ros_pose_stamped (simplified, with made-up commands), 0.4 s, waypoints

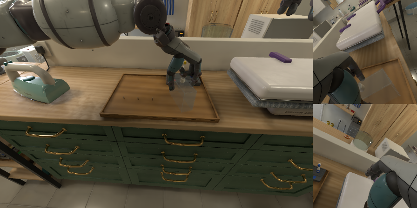R 730 -186 321, 0 0 -100, 100 0 0, 119, tips 21 -14 152, 30 130 154, 6 130 155. L 681 61 91, 1 0 -100, -58 81 0, 41, tips 21 -16 153, 21 -100 155, 8 -55 93. Camera 258 26 341, 73 24 -65, 31 -95 0
right_pose: {position: {x: 0.7304, y: -0.1857, z: 0.3208}, orientation: {x: -0.707, y: -0.707, z: 0.000, w: 0.000}}
right_gripper: {position: 0.1190}
right_thumb: {thumb_x: 0.0213, thumb_y: -0.0135, thumb_z: 0.1519}
right_index: {index_x: 0.0300, index_y: 0.1296, index_z: 0.1536}
right_middle: {middle_x: 0.0057, middle_y: 0.1302, middle_z: 0.1545}
left_pose: {position: {x: 0.6814, y: 0.0611, z: 0.0906}, orientation: {x: -0.305, y: 0.952, z: 0.001, w: 0.005}}
left_gripper: {position: 0.0410}
left_thumb: {thumb_x: 0.0214, thumb_y: -0.0156, thumb_z: 0.1535}
left_index: {index_x: 0.0212, index_y: -0.0996, index_z: 0.1546}
left_middle: {middle_x: 0.0085, middle_y: -0.0545, middle_z: 0.0928}

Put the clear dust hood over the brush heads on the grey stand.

right_pose: {position: {x: 0.7303, y: -0.1853, z: 0.3206}, orientation: {x: -0.707, y: -0.707, z: 0.000, w: 0.000}}
left_pose: {position: {x: 0.6817, y: 0.0615, z: 0.0906}, orientation: {x: -0.308, y: 0.951, z: 0.001, w: 0.005}}
left_gripper: {position: 0.0309}
left_thumb: {thumb_x: 0.0214, thumb_y: -0.0226, thumb_z: 0.1535}
left_index: {index_x: 0.0218, index_y: -0.0912, index_z: 0.1546}
left_middle: {middle_x: 0.0085, middle_y: -0.0545, middle_z: 0.0920}
